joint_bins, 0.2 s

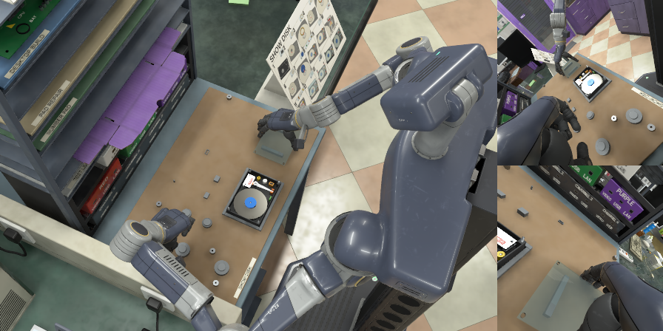R joints 80 57 -127 117 9 -59 67, 393 -204 904, 0 0 -100, 100 0 0, 96, tips 15 -12 123, 21 102 125, 4 101 125, -12 102 121, -27 95 107. L joints 56 71 -78 75 105 -92 -82, 470 248 1041, 0 0 -100, 18 98 0, 10, tips 17 -29 106, 18 -65 107, 6 -43 74, -10 -40 66, -21 -39 60. Torso joints 692. Base. Camera 129 654 2359, 18 -45 -88, -91 -42 3

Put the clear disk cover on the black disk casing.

128 128 128 128 128 128 128 223 128 128 128 128 128 128 128 128 128 128 128 128 128 128 128 128 128 128 128 128 128 128 26 128 128 128 128 128 128 128 128 128 128 128 128 128 128 128 128 128 128 128
